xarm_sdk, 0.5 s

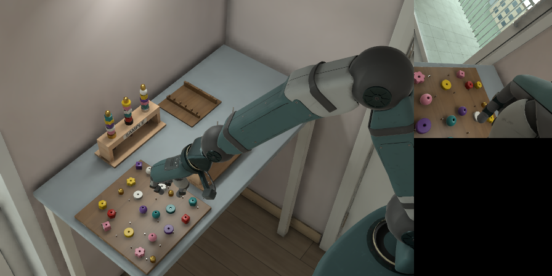R 501 270 112, 9 -10 -99, 76 65 0, 16, tips 15 25 125, 15 68 126, 7 43 74. Base. Camera -91 673 1090, 51 -44 -74, -64 -76 2
arm.set_servo_cartesian([500.9, 269.7, 112.2, -179.9, 7.8, 130.9])
arm.set_gripper_position(141)
arm.move_thumb(14.9, 24.9, 124.6)
arm.move_index(15.0, 68.3, 125.7)
arm.move_middle(6.6, 43.3, 74.0)
base.move(0.0, 0.0, 0.0)

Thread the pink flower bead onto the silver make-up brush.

arm.set_servo_cartesian([468.0, 373.7, 59.8, -180.1, 9.0, 143.3])
arm.set_gripper_position(138)
arm.move_thumb(15.2, 25.6, 124.6)
arm.move_index(14.9, 68.4, 125.6)
arm.move_middle(6.6, 43.3, 74.1)
base.move(-0.3, 0.0, 0.0)
